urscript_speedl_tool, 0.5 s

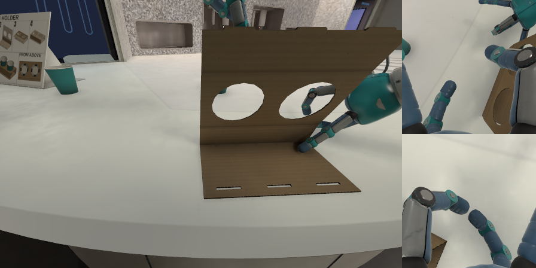R 227 143 307, -50 62 61, 68 72 -17, 5, tips 0 -9 111, 96 0 108, 0 9 111, -98 0 107. L 73 -47 277, 61 66 45, 78 -38 -50, 50, tips 0 32 123, 96 0 109, 0 -32 123, -101 0 104. Base. Head 0 31. Camera 1125, 0 52 85, 100 0 0

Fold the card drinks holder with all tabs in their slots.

speedl(in_tool([0.000, 0.000, 0.000, 0.00, 0.00, 0.00]), a=5) # right
rq_move(246) # right
set_thumb([0.000, 0.000, 0.000]) # right
set_index([0.000, 0.000, 0.000]) # right
set_middle([0.000, 0.000, 0.000]) # right
set_ring([0.005, 0.000, 0.005]) # right
speedl(in_tool([-0.111, 0.093, 0.012, -0.04, -0.27, 0.62]), a=5) # left
rq_move(154) # left
set_thumb([0.000, 0.000, 0.000]) # left
set_index([0.000, 0.000, 0.000]) # left
set_middle([0.000, 0.000, 0.000]) # left
set_ring([0.000, 0.000, 0.000]) # left
set_base([0.000, 0.000, 0.000])
set_head([0.00, 0.00])
